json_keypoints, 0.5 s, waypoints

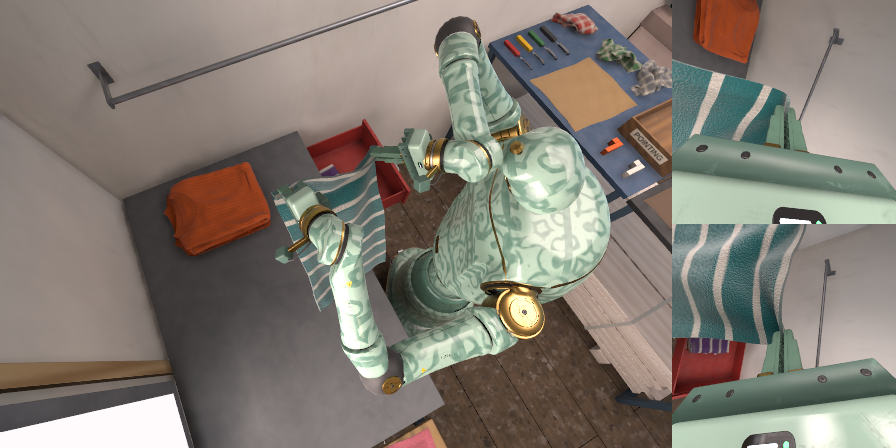R 399 -36 1360, 86 -20 -47, 46 -10 89, 3. L 578 93 1362, 65 -60 -47, 35 -32 88, 3. Base. Camera 424 394 1996, 5 -36 -93, -99 -17 1
{"right": {"points": [295.2, -12.7, 1416.0, 393.5, -35.4, 1350.0, 404.0, -37.6, 1370.4]}, "left": {"points": [500.7, 165.0, 1418.8, 582.3, 89.6, 1372.2, 574.2, 97.0, 1351.8]}, "base": [0.0, 0.0, 0.000]}

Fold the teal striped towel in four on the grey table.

{"right": {"points": [298.1, -14.9, 1415.5, 396.5, -37.5, 1349.8, 406.5, -39.6, 1369.1]}, "left": {"points": [503.4, 162.8, 1418.3, 584.8, 87.7, 1370.9, 577.1, 94.8, 1351.4]}, "base": [0.2, -0.4, 0.000]}
